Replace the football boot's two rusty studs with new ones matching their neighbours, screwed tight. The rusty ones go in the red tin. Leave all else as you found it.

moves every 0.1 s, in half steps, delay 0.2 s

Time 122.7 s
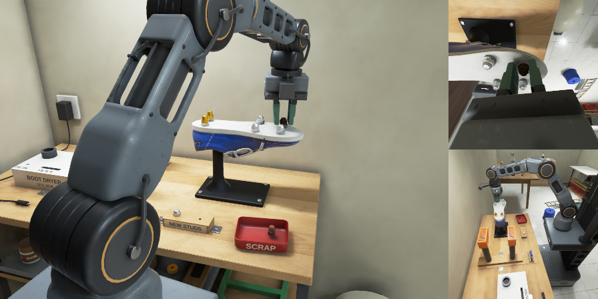C523 R534562447500600500600500493023e488500377

hold
hold
hold
hold
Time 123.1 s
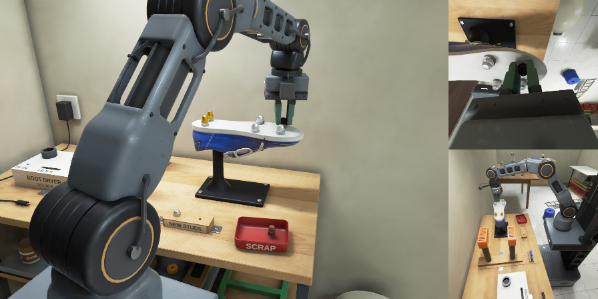C523 R534562447500600500600500494015e488500377

hold
R500500500500474500500
R500500500500442500500
R500500500500414500500
R500500500500394500500
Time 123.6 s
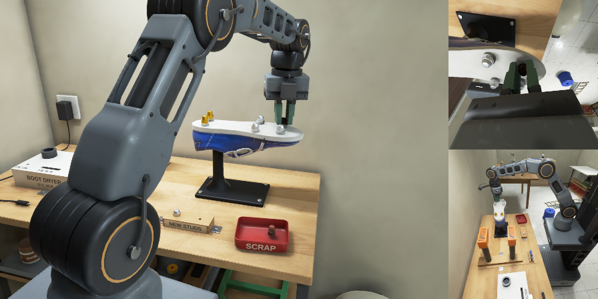C523 R534562447500600500600500508015e488500377

R500500500501384502500
R500500500501384502500
R500500500500384500500
R500500500500382500500
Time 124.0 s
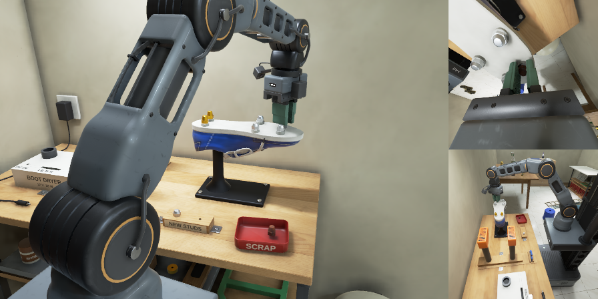C523 R534562447500600500565500576015e488500377

R500500500500384503500
R500500500500382503500
R500500500501382502500
R500500500501382502500
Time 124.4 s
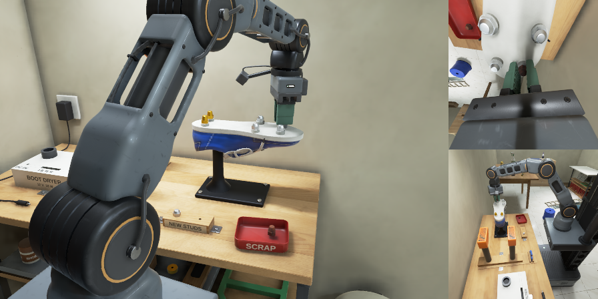C523 R534562447500600500483500599015e488500377

R500500500498384501500
R500500500498384501500
R500500500501380502500
R500500500501382502500
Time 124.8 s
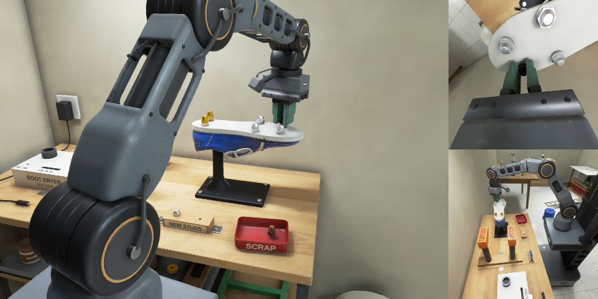C523 R534562447501600500413501550015e488500377

R500500500498384501500
R500500500498382501500
R500500500500384500500
R500500500500382500500
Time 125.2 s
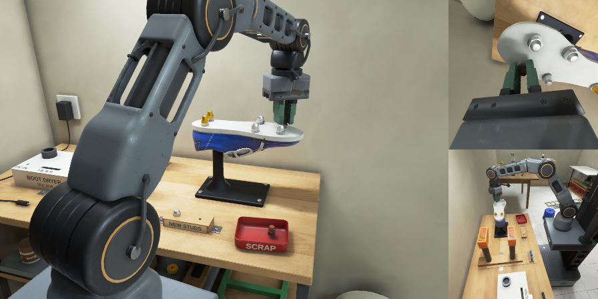C523 R534562447500600500406500465015e488500377

R500500500500382500500
R500500500500382503500
R500500500500382503500
R500500500500388500500
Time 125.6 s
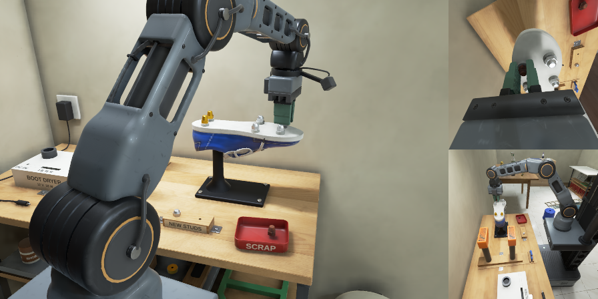C523 R534562447500600500478500402015e488500377

R500500500500414500500
R500500500500446500500
R500500500500474500500
hold
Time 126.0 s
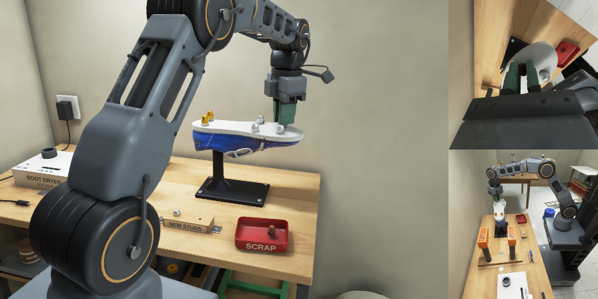C523 R534562447501600500541500409015e488500377

hold
R499500498500500500510
R499500498500500500508
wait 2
R500500500
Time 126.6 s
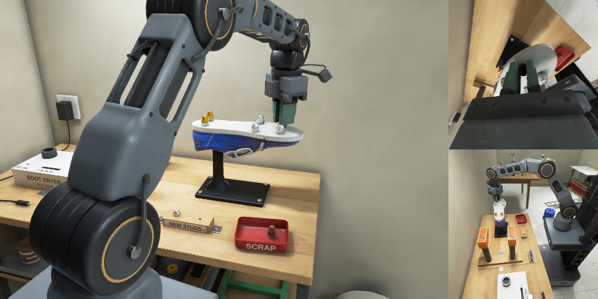C523 R534562447501600500545500411015e488500377

hold
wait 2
R500500500500526500500
R500500500500558500500
R500500500500586500500
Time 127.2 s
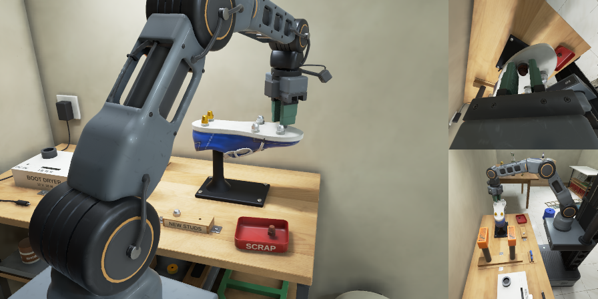C523 R534562447501600500543500410023e488500377

R500500500500606500500
R500500500500614500500
R500500500499616498500
R500500500499618498500
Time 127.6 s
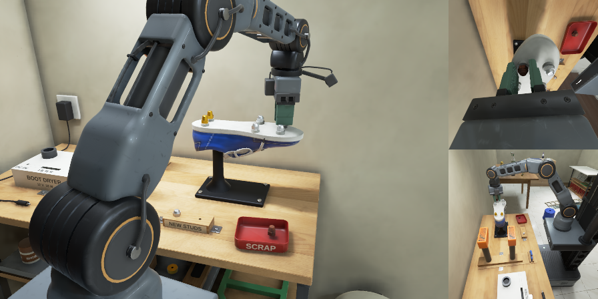C523 R534562447500600500486500401023e488500377

R500500500500618500500
R500500500500618500500
R500500500500618500500
R500500500499618498500
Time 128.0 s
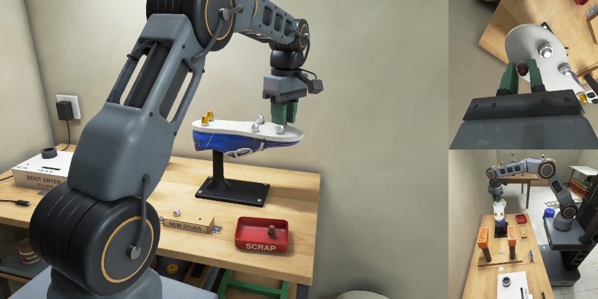C523 R534562447500600500416500447023e488500377

R500500500499618498500
R500500500500618500500
R500500500500616500500
R500500500499616498500
